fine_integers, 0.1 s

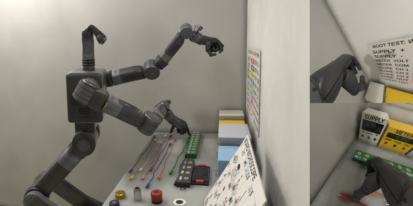R 509 176 783, 5 41 -91, 94 -33 -10, 72, tips 15 -12 123, 15 106 124, 6 44 74, -10 40 66, -21 39 60. L 717 59 1255, 39 -16 -91, -88 -34 -32, 8, tips 17 -30 106, 18 -64 108, 7 -44 75, -10 -40 66, -21 -39 60. Base. Camera 246 -1486 1339, 7 98 -21, 100 -8 -5
50878,17575,78324,-22967,-15851,-3980,7191,1509,-1229,12299,1548,10550,12380,591,4374,7431,-992,4002,6626,-2108,3905,5992,71725,5936,125477,-24121,17393,-6467,841,1718,-3022,10645,1789,-6365,10767,658,-4362,7459,-970,-4012,6637,-2147,-3914,5978,0,0,0

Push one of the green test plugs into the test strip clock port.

51062,17522,78303,-22968,-15856,-3978,7185,1492,-1200,12307,1570,10563,12422,591,4373,7422,-996,4030,6621,-2143,3920,6013,71733,5939,125475,-24121,17393,-6464,840,1721,-3016,10646,1785,-6377,10773,657,-4363,7468,-977,-4018,6656,-2128,-3914,6005,21,2,7
